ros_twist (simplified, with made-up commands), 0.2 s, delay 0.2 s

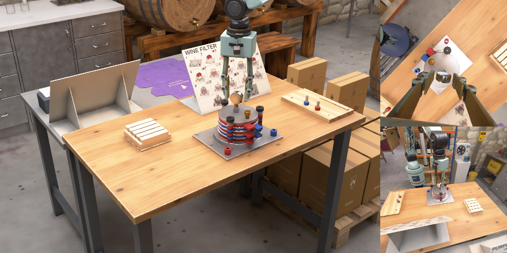R 756 321 175, 0 0 -100, 80 60 0, 64. Camera -432 1355 899, 72 -49 -48, -57 -82 -2

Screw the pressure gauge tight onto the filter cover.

twist: {linear: {x: 0.000, y: 0.000, z: 0.000}, angular: {x: 0.00, y: 0.00, z: 1.54}}
gripper: {position: 0.064}
